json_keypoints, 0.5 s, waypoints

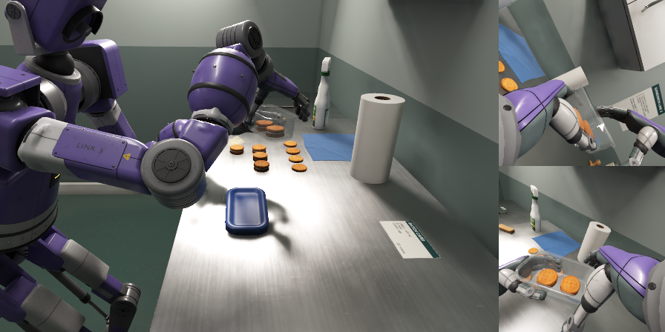R 559 55 206, -5 27 -96, 95 32 4, 96, tips 15 -20 119, 21 114 120, 4 114 121, -12 115 117. L 544 127 174, 41 -89 20, -91 -41 2, 71, tips 14 -2 125, 20 -89 125, 3 -88 125, -13 -86 122. Camera 474 -729 450, 3 90 -43, 100 -3 1
{"right": {"points": [564.6, 22.2, 321.1, 503.7, 36.3, 203.4, 613.6, 73.0, 208.1], "thumb": [14.9, -20.2, 118.8], "index": [21.1, 113.7, 119.8], "middle": [3.9, 114.0, 120.9], "ring": [-12.3, 114.5, 117.3]}, "left": {"points": [494.5, 234.0, 149.8, 502.3, 108.4, 174.9, 585.1, 146.1, 172.7], "thumb": [14.3, -2.1, 125.4], "index": [20.0, -88.6, 125.4], "middle": [3.5, -87.6, 125.4], "ring": [-12.7, -86.2, 122.0]}}

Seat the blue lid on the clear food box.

{"right": {"points": [501.9, -31.1, 248.7, 448.0, -22.6, 127.2, 563.3, -16.8, 131.3], "thumb": [14.7, -20.3, 118.7], "index": [21.1, 113.9, 119.5], "middle": [4.0, 114.4, 121.3], "ring": [-12.2, 113.9, 117.1]}, "left": {"points": [481.3, 263.3, 150.3, 495.9, 140.8, 175.3, 565.2, 172.3, 173.5], "thumb": [14.6, -45.1, 120.5], "index": [20.7, -56.9, 121.4], "middle": [3.9, -71.0, 122.4], "ring": [-11.9, -75.9, 121.5]}}
